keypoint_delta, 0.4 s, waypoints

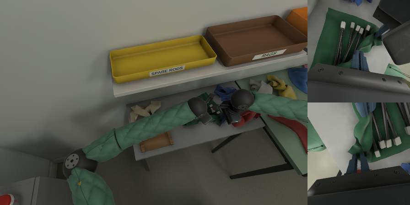R 356 734 331, -3 100 -2, -16 1 99, 11. L 251 705 347, 43 87 25, 50 0 -87, 2. Base. Camera 748, -2 85 52, 100 3 0

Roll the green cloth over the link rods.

R502489496488499487508501511 L499500501500499501504500494 B500500500
